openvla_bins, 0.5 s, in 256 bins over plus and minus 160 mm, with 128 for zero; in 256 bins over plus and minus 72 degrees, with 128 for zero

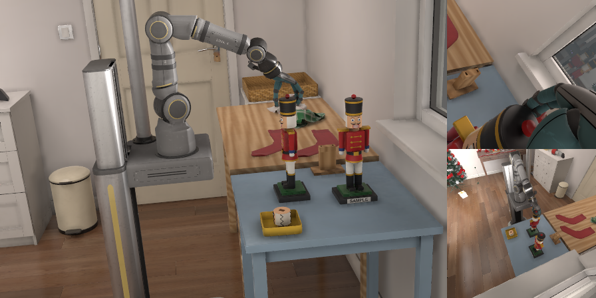R 213 -158 1923, 6 95 32, 94 -16 29, 62, tips 13 2 104, 18 76 106, 3 76 105. Base. Camera 822, -8 -94 -32

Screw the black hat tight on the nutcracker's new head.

128 127 127 121 35 97 195 128 128 128 128 128 128 128 128 128 128 128 128
